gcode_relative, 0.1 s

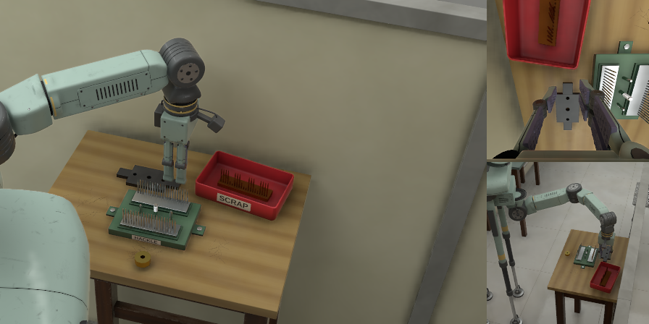R 711 -333 56, 0 0 -100, -94 35 0, 39. Base. Camera -457 -253 1065, 75 -13 -65, -12 -99 7

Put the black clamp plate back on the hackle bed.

G91 G1 X0.2 Y0.2 Z-8.9 A0.0 B0.0 C0.0 S35.9
